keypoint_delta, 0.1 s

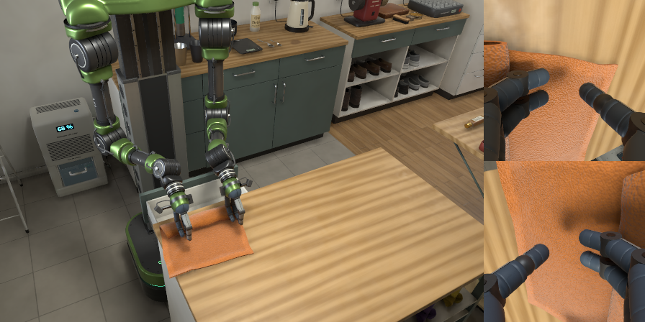R -164 1046 912, 21 89 -40, -41 45 80, 29, tips 0 -23 145, 12 22 146, -12 22 146. L 10 1046 987, 21 89 -41, 40 -46 -79, 28, tips 0 23 146, 12 -23 147, -12 -22 147. Base. Camera 1901, 1 62 78, 100 -2 0

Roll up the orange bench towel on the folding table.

R501484485485520529487505526t500501500i500499500m500499500 L501484485485520529487505525t500496499i500503499m500503499 B500500500
